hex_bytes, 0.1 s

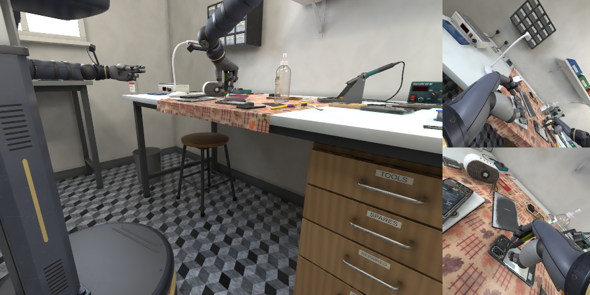R 17 38 958, 8 99 14, 57 -16 81, 22, tips 15 28 124, 24 66 125, 6 66 125, -10 42 60, -22 40 55. L -383 -48 1110, 97 0 -24, -24 0 -97, 35, tips 15 -22 124, 24 -72 125, 6 -72 125, -10 -40 66, -22 -39 59. Base. Camera 856, 0 29 96, 100 0 0

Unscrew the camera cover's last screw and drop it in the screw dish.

8088027F68017A29DDC4380080080080080080080080080080180F7FB800800800800800800800800800A3C800800800800800800800800800800800800800800800800800800
